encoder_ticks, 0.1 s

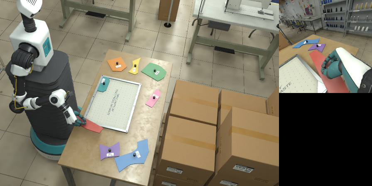R joints -13 21 134 -12 -73 96, 417 -330 84, 65 26 -72, 38 -92 1, 4, tips 14 31 124, 17 57 126, 6 44 70, -10 40 62, -20 38 55. Torso joints 366. Base. Camera 837 -1140 1517, -7 62 -78, 97 21 8
1897,2292,3576,1916,1222,3143,4,14,31,124,17,57,126,6,44,70,-10,40,62,-20,38,55,366,0,0,2048

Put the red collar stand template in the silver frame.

1847,2425,3595,2062,1311,3138,0,16,43,120,18,45,121,6,44,70,-10,40,63,-20,38,54,366,0,0,2048
